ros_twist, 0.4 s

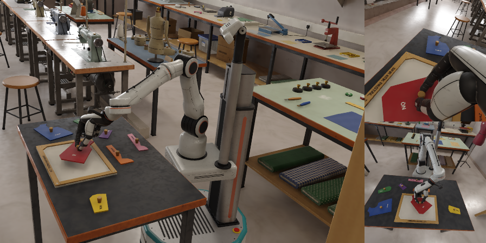R 667 166 885, 41 9 -91, 30 -95 4, 4, tips 22 48 176, 23 83 177, 9 63 92, -15 60 82, -31 59 74. Base. Camera 754 1751 1711, -31 -86 -40, -95 30 8

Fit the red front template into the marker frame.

twist: {linear: {x: 0.053, y: -0.093, z: -0.001}, angular: {x: -0.04, y: 0.00, z: -0.73}}
gripper: {position: 0.000}
thumb: {thumb_x: 0.000, thumb_y: 0.000, thumb_z: 0.000}
index: {index_x: 0.000, index_y: 0.000, index_z: 0.000}
middle: {middle_x: 0.000, middle_y: 0.000, middle_z: 0.000}
ring: {ring_x: 0.000, ring_y: 0.000, ring_z: 0.000}
little: {little_x: 0.000, little_y: 0.000, little_z: 0.000}
cmd_vel: {linear: {x: 0.000, y: 0.000}, angular: {z: 0.000}}
